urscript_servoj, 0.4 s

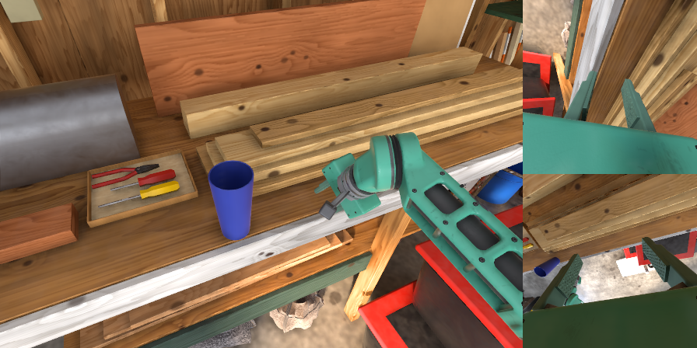R joints -22 69 41 11 124 150 -51, 608 27 1555, 8 13 -99, 22 -97 -11, 104. L joints 20 -52 28 124 23 -81 118, 323 356 1157, 49 19 -85, 77 37 52, 42. Torso joints 616. Camera -118 552 1649, 74 -9 -67, -11 -99 0
servoj([-0.3760, 1.2114, 0.7119, 0.1880, 2.1564, 2.6244, -0.8840]) # right
rq_move(0) # right
servoj([0.3553, -0.9123, 0.4952, 2.1599, 0.3972, -1.4134, 2.0586]) # left
rq_move(152) # left
set_torso([0.616])

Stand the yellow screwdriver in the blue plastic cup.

servoj([-0.3772, 1.2143, 0.7098, 0.1857, 2.1541, 2.6242, -0.8842]) # right
servoj([0.3572, -0.9130, 0.4947, 2.1607, 0.3995, -1.4116, 2.0556]) # left
